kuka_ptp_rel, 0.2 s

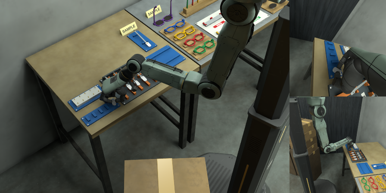R joints -13 3 93 17 -63 -29, 556 179 10, 0 0 -100, 79 62 0, 3, tips 22 40 128, 24 72 130, 8 53 80, -13 49 71. Torso joints 741. Base. Camera -288 944 1324, 43 -50 -75, -80 -60 -5

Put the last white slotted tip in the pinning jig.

PTP_REL {A1 0.00, A2 0.01, A3 0.18, A4 -0.03, A5 -0.19, A6 0.07}
GRIP(0.0)
SET_middle({middle_x 0.0, middle_y 0.0, middle_z -1.5})
SET_ring({ring_x 0.0, ring_y 0.8, ring_z -2.0})
